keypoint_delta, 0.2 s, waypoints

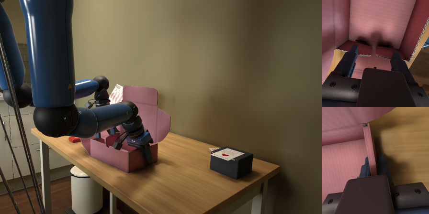R -44 358 918, 32 90 31, 76 -5 -64, 15. L -239 301 1058, 12 99 -8, -65 2 -76, 72. Base. Camera 390, 0 16 99, 100 -3 0

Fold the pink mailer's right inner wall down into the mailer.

R497518502510501490503498496 L500501502497501496503501503 B500500500
